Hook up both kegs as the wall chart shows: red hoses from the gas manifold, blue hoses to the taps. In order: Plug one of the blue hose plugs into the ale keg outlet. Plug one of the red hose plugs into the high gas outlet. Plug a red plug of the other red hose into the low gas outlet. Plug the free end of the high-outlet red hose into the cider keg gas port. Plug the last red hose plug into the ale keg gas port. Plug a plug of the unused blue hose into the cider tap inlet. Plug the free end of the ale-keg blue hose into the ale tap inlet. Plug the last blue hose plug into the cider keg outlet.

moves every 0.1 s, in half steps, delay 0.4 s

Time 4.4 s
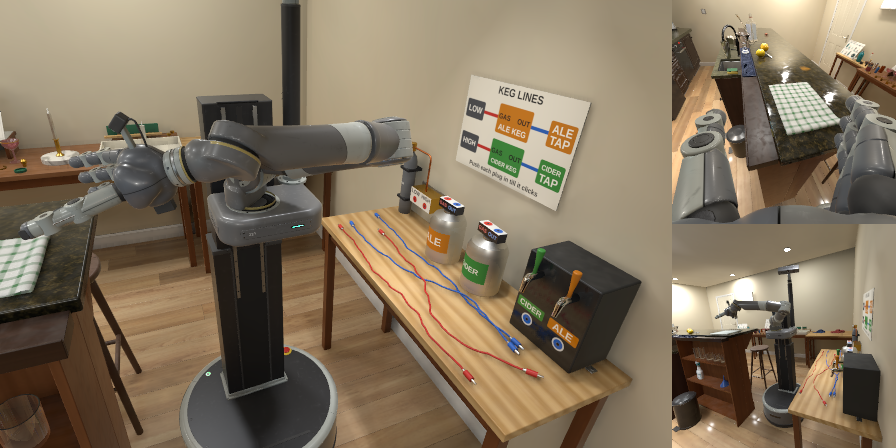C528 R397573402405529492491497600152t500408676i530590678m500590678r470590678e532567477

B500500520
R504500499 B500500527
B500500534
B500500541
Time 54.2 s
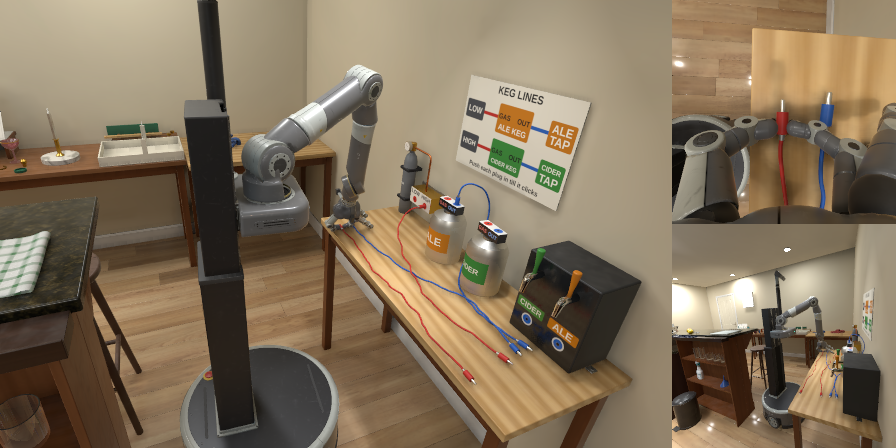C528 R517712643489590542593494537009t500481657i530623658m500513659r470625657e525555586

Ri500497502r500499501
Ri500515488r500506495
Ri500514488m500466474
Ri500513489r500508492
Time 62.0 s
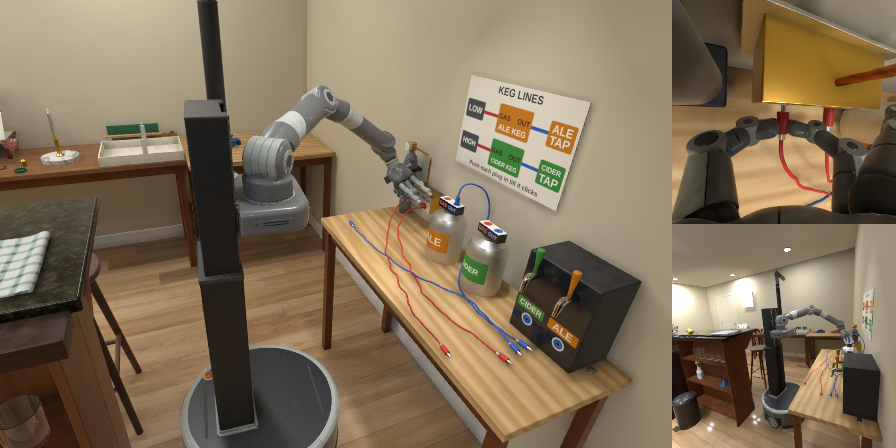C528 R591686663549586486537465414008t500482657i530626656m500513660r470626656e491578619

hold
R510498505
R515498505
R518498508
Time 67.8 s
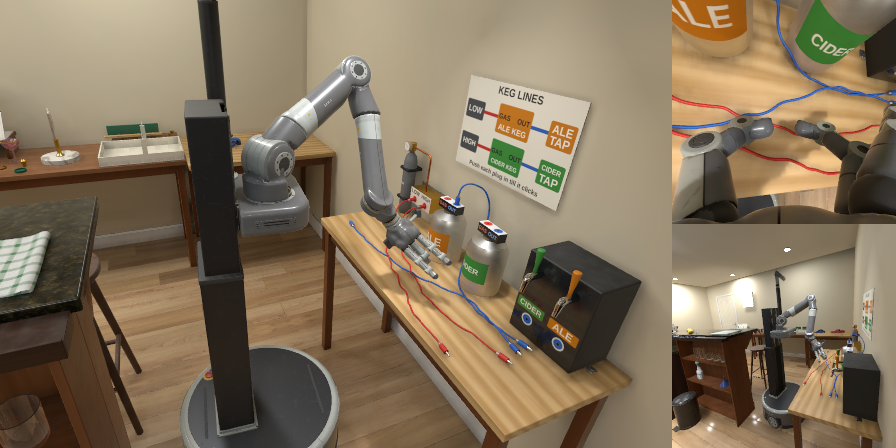C528 R581690549561579503537475411025t500475658i530625657m500524660r470625657e516550591

R529512398505500496500e560532413
R529510398507500495500e553532411
R529512398505498496500e546534409
R529512398505498496500e539534407
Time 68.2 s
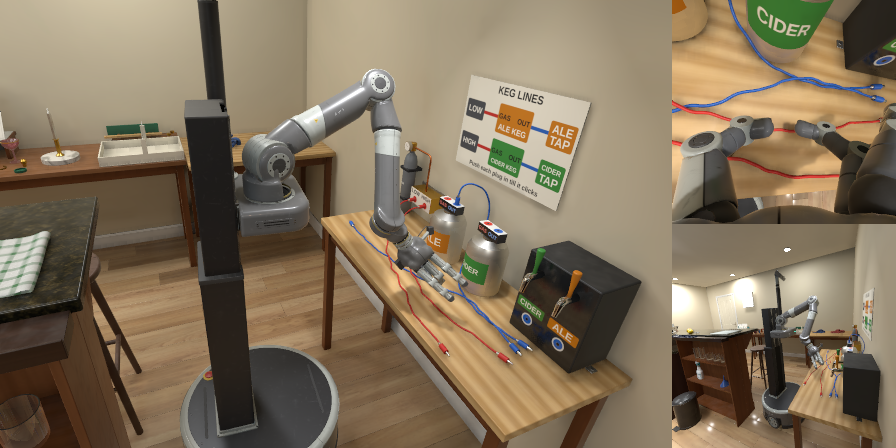C528 R589693523563577507538477410025t500475658i530625657m500524660r470625657e533557575

R529510398505498496500e533534407
R529512398505500496500e526534408
R529512398505500496500e521536410
R528512401505498496500e515538412
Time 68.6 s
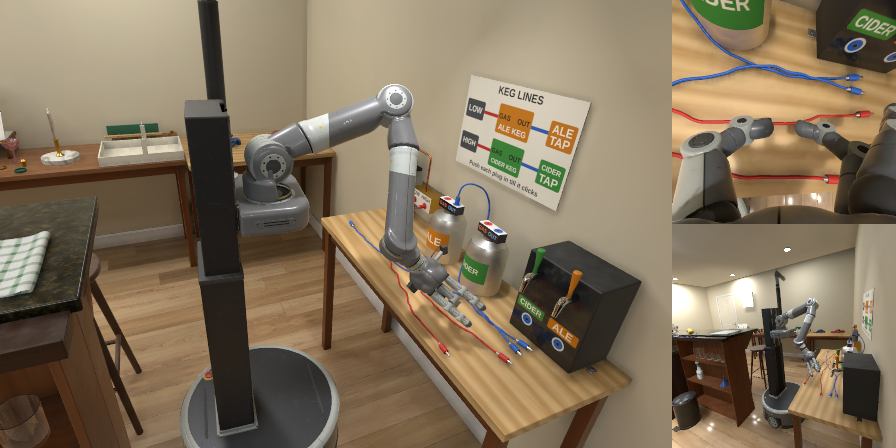C528 R595696501565575511539480410025t500475658i530625657m500524660r470625657e545564555

R529512404505498496500e509538414
R532514412503500497500e504538422
R534516430503500497500e501536438
R536518451e501538457
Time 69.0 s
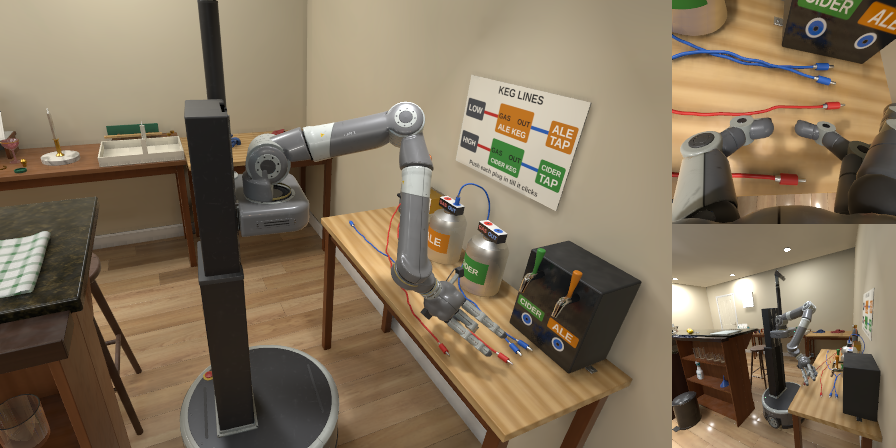C528 R602699478567573515539483410025t500475658i530625657m500524660r470625657e552572534

R534520471501500497500
R529518487
R521514499
R514510503
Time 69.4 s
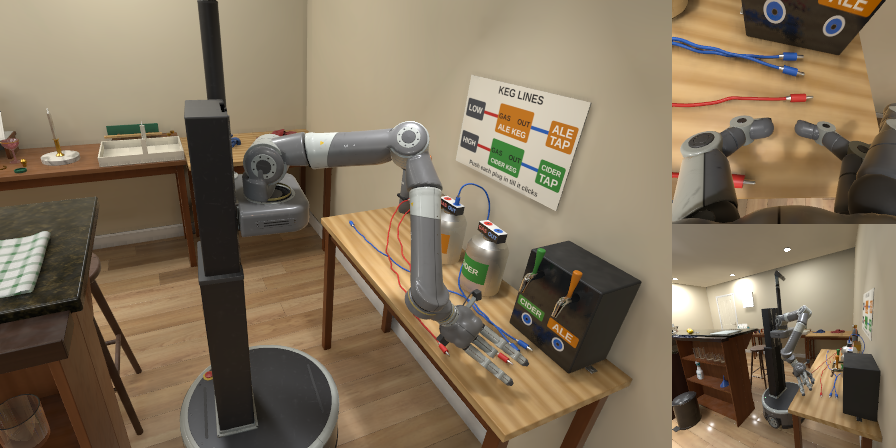C528 R609702461568571519540485410025t500475658i530625657m500524660r470625657e553581517

hold
hold
hold
hold
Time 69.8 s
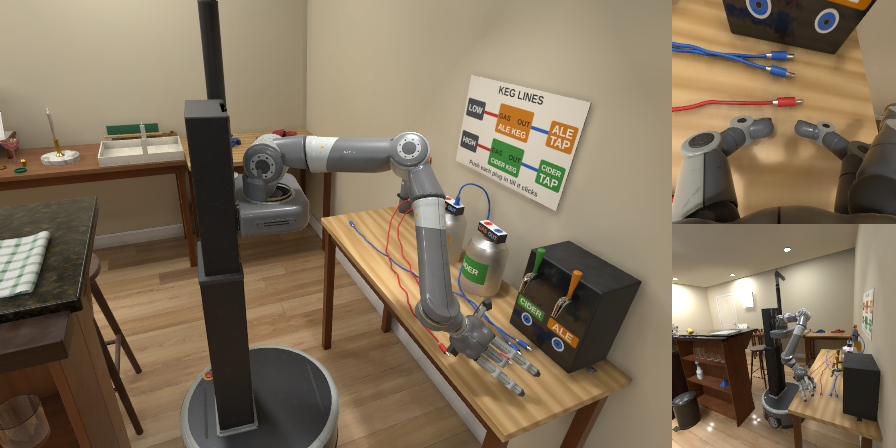C528 R615706458569570519540485410025t500475658i530625657m500524660r470625657e553587512

R508498505t500504500m500496500
R519498510t500505500m500495500
R532498518499496498500m500495500
R540500524t500504500m500496500e504512518
R545500524500496500500t500501499i500499501m500496498r500499501e504514524
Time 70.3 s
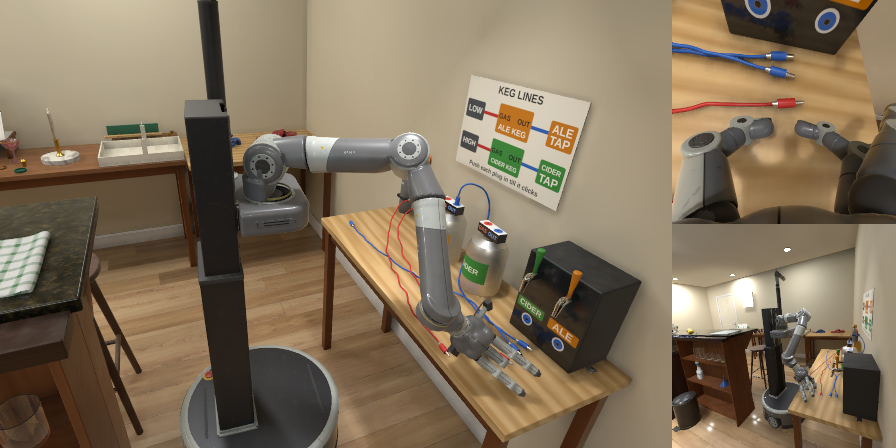C528 R615706458569570519540485410025t500475658i530625657m500524660r470625657e553587513

R542502523498496501500t500508495i500494505m500486492r500496503
R534510518t500501498i500499501m500496498r500499500
R524516513t500507497i500495504m500490496r500498502
R513518506t500498503i500503497m500507505r500503497
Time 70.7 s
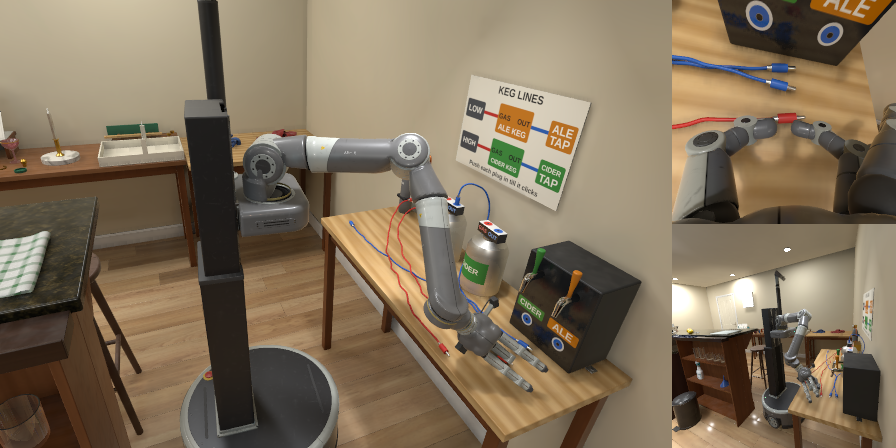C528 R621706461569569520541484410016t500479658i530625657m500519660r470625657e554588515

R503518501500498500500t500498502
R491512499i500504497r500501499
R482506496500496500500r500505496
R473502495500492500500r500505496
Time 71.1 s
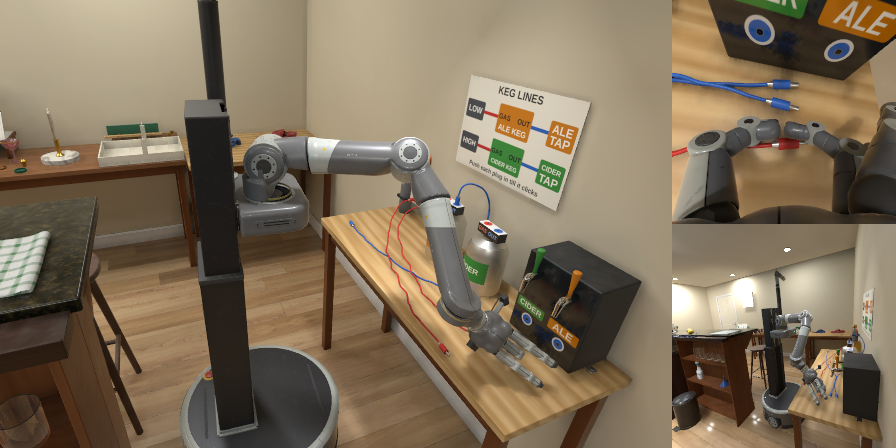C528 R630708466569570521543484411003t500484656i530622659m500510656r470623658e554592518

R466500493500490500500r500502498
R461500493500486500500e497500480
R459500493502484499500r500500499e496506478
R461502493502484499500e495504474
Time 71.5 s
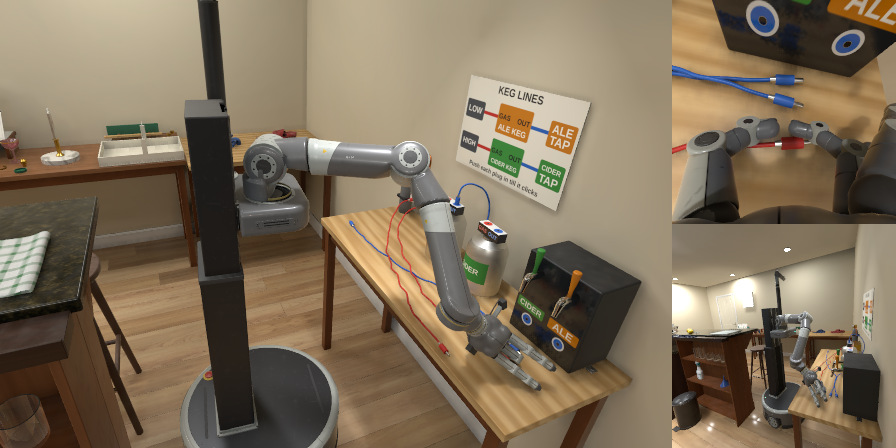C528 R629711466568570522544484412010t500482657i530625656m500516660r470621660e554594516

R461500493500484500500r500504496e495500474
R463500492500484500500e494500479
R466500493500486500500r500505496
R473500497500488500500r500505496
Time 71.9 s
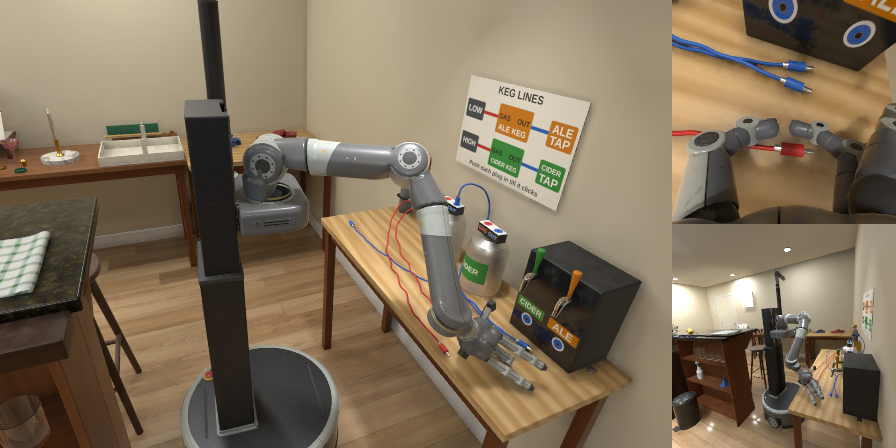C528 R621711465566570528552484416011t500482657i530625657m500516660r470622659e553594512

R484500497r500503497
R493500498501496502500
Rr500501499
Rr500503497
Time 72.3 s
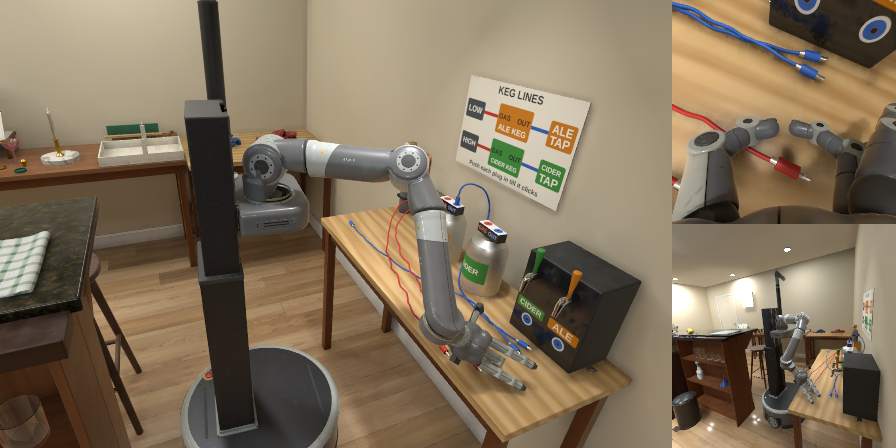C528 R612711463562570536562483424011t500482657i530625657m500516660r470622659e552594507

hold
Rt500496500m500504500
R500496500t500493500m500507500
R500490500m500506500
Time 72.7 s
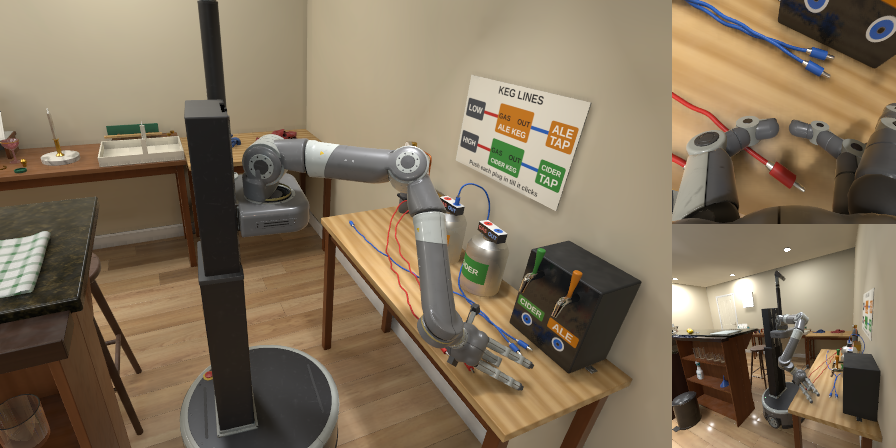C528 R610711463560570538565484426011t500482657i530625657m500516660r470622659e552594506

R503478501
R501468502
R498462501498498501500
R497458499492494503500
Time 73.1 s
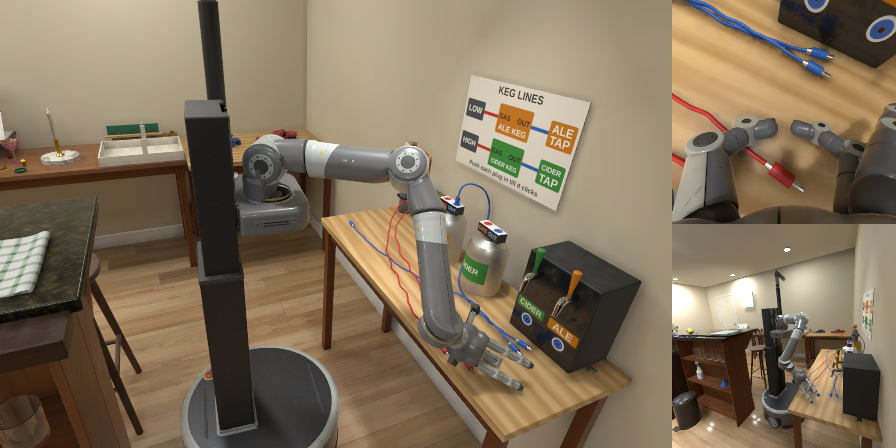C528 R610711463560570538565484426017t500479657i530625657m500519660r470622659e552594506

R495462498488490507500e505476530
R495466498484486508500e505482538
R491478499480482509500e506492540
R491486499476480511500
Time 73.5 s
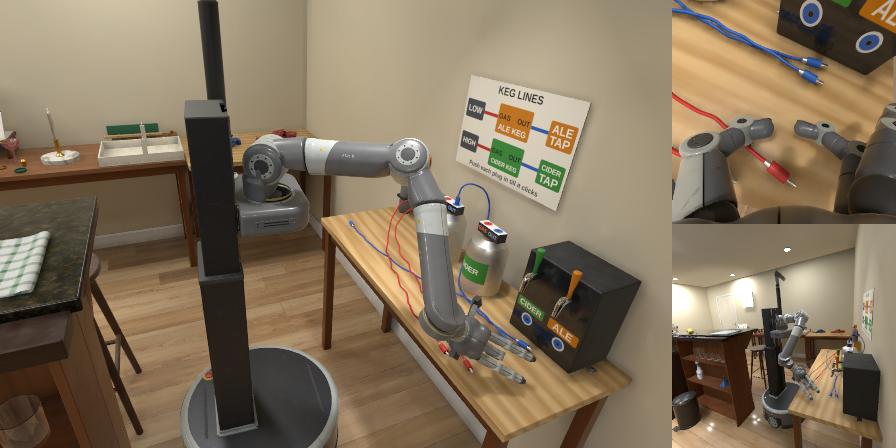C528 R610705463560570538565484426024t500475657i530625657m500523660r470622659e552588507

R493488498474480511500
R491488499472478512500
R490490497472478512500
R491490499473478514500
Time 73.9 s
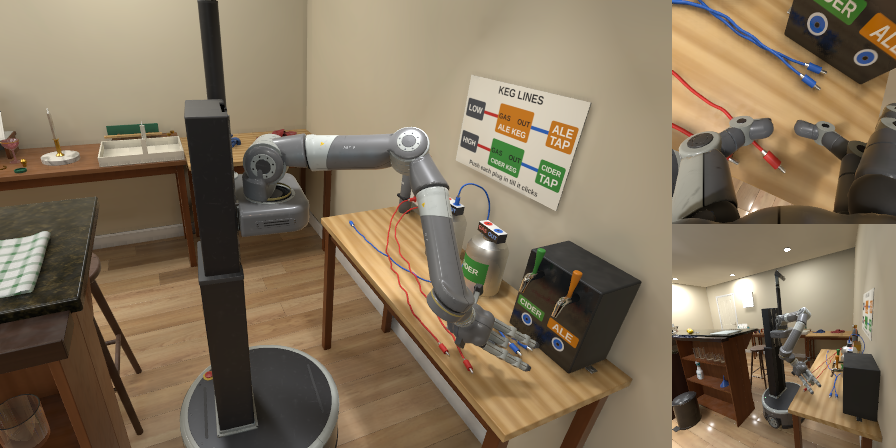C528 R608698462554577535572480434025t500475657i530625657m500523660r470622659e553584515

R491490499473478514500
R491490499472478512500
R489490500472480512500e499522562
R491490499472480512500e498530560
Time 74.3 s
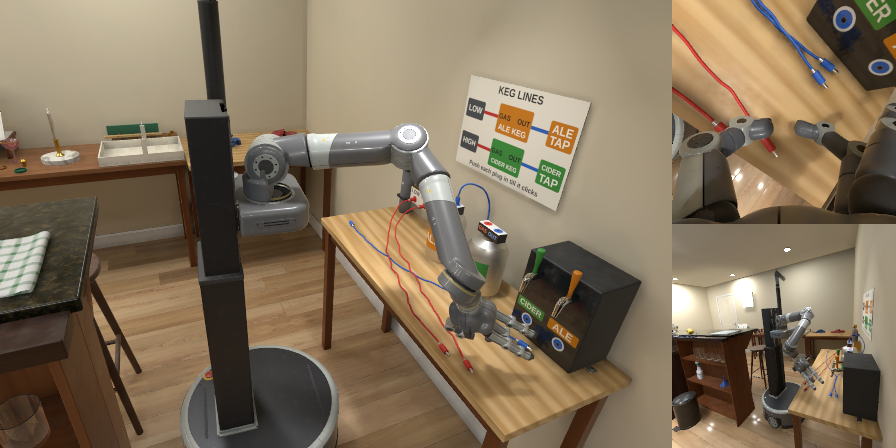C528 R606695461540588525585474454025t500475657i530625657m500523660r470622659e554584526

R491490499472478512500e496526554
R491492499473478514500e494526553
R491490499472480512500e492530554
R491490499472478512500e489532557
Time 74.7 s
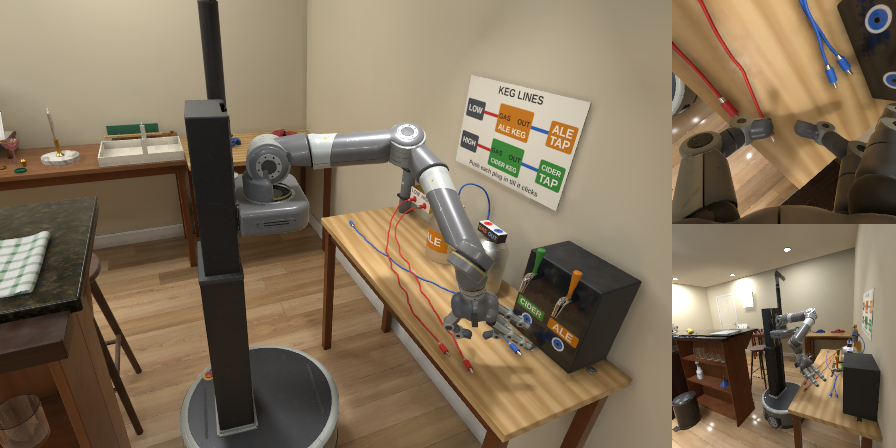C528 R603693461528595512593476474025t500475657i530625657m500523660r470622659e554587538

R491490499472478512500e490538555
R489494498472480512500
R491504499476482511500
R496510499482486509500
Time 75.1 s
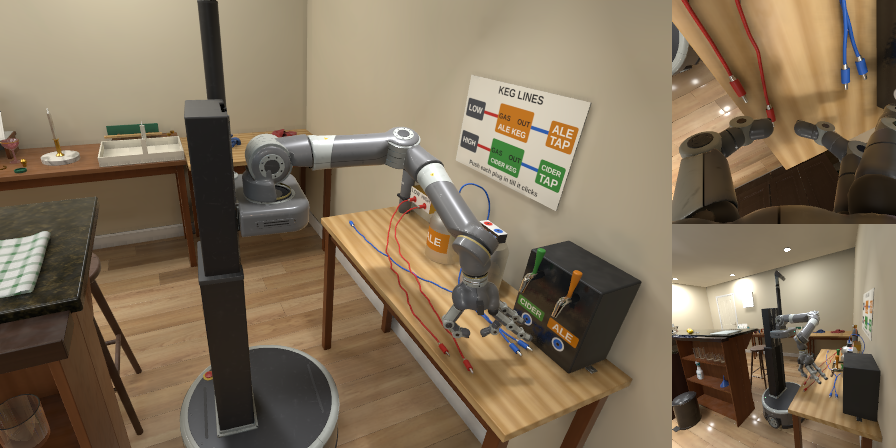C528 R601691460518598496598481494025t500475657i530625657m500523660r470622659e553593550

R495514498486490507500
R496516499489492504500
R498516501494496502500
R498514501
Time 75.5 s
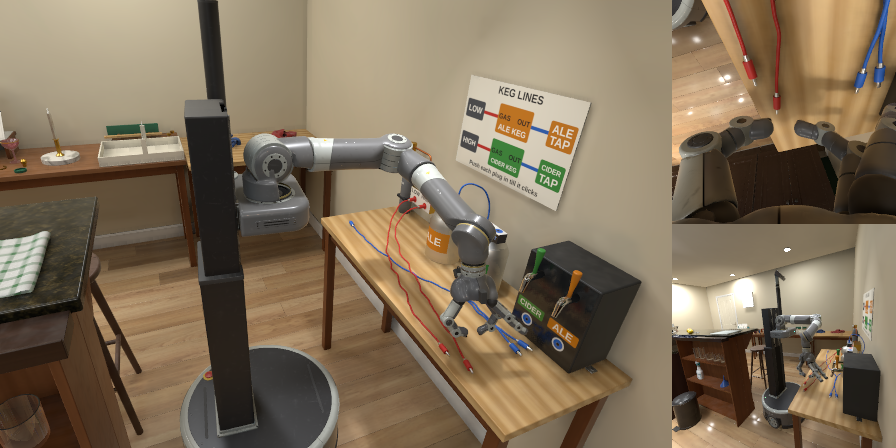C528 R599690459512597479599491513025t500475657i530625657m500523660r470622659e550602561

R500510500
R500504500
hold
hold
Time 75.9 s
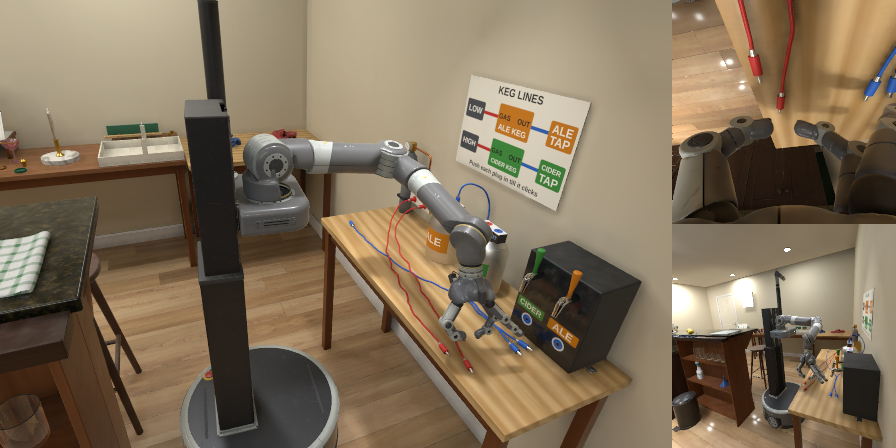C528 R598693459510595472598496520025t500475657i530625657m500523660r470622659e548607565

R501510496500502500500
R502522493500504500500
R502538487500506500500
R502550482500508500500e503538478
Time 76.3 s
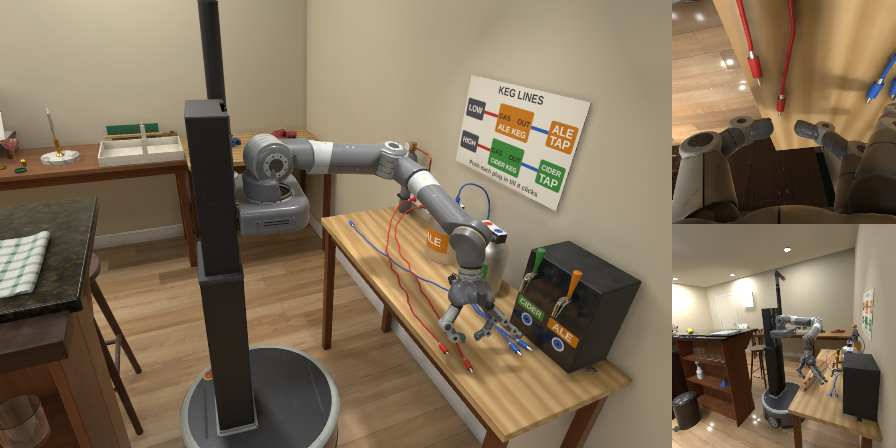C528 R598694459510596472598496519025t500475657i530625657m500523660r470622659e548608565

R503556484500508500500e501542478
R502554487500506500500
R501542491
R501530496
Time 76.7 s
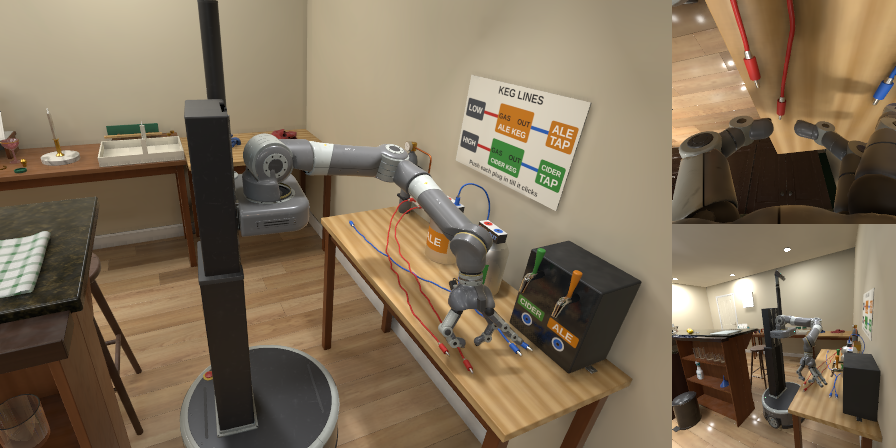C528 R598699457509596472599496517025t500475657i530625657m500523660r470622659e549610563

R499518498
R500510500
Rt500500501
hold
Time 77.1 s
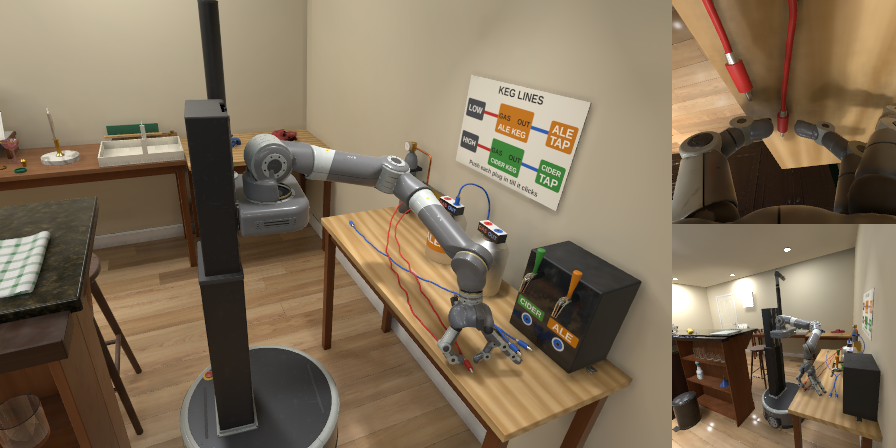C528 R599710454507596472599496512025t500475657i530625657m500523660r470622659e549618558

hold
R501506502t500504501m500495500r500502498
hold
Rt500504501m500495500
Rt500503501m500495500
Rm500495500
